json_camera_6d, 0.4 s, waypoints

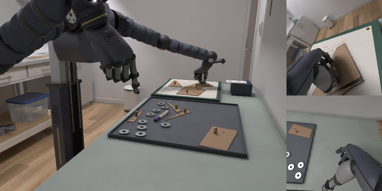R -59 -44 588, -8 67 74, 74 53 -41, 72, tips 15 -12 123, 15 106 124, 6 44 75, -10 40 66, -21 39 60. L 394 -78 1623, -6 96 26, 26 27 -93, 1, tips 18 -34 106, 19 -57 108, 7 -44 68, -10 -42 60, -21 -41 54. Base. Camera 363, 0 -97 -26
{"right": {"position": [-0.059, -0.044, 0.588], "rotation": [0.665, -0.514, 0.542, 0.742, 0.533, -0.406], "gripper": 0.072, "thumb": [0.015, -0.012, 0.123], "index": [0.015, 0.106, 0.124], "middle": [0.006, 0.044, 0.075], "ring": [-0.010, 0.040, 0.066], "little": [-0.021, 0.039, 0.060]}, "left": {"position": [0.394, -0.078, 1.623], "rotation": [0.963, -0.014, 0.269, 0.262, 0.270, -0.926], "gripper": 0.001, "thumb": [0.018, -0.034, 0.106], "index": [0.019, -0.057, 0.108], "middle": [0.007, -0.044, 0.068], "ring": [-0.010, -0.042, 0.060], "little": [-0.021, -0.041, 0.054]}, "base": [0.000, 0.000, 0.000]}

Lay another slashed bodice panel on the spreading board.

{"right": {"position": [-0.060, -0.044, 0.588], "rotation": [0.665, -0.514, 0.542, 0.742, 0.533, -0.406], "gripper": 0.072, "thumb": [0.015, -0.012, 0.123], "index": [0.015, 0.106, 0.124], "middle": [0.006, 0.043, 0.075], "ring": [-0.010, 0.040, 0.066], "little": [-0.021, 0.039, 0.060]}, "left": {"position": [0.395, -0.085, 1.622], "rotation": [0.966, -0.011, 0.257, 0.250, 0.271, -0.929], "gripper": 0.000, "thumb": [0.018, -0.035, 0.105], "index": [0.019, -0.054, 0.106], "middle": [0.007, -0.044, 0.068], "ring": [-0.010, -0.042, 0.060], "little": [-0.021, -0.041, 0.054]}, "base": [0.000, 0.000, 0.000]}
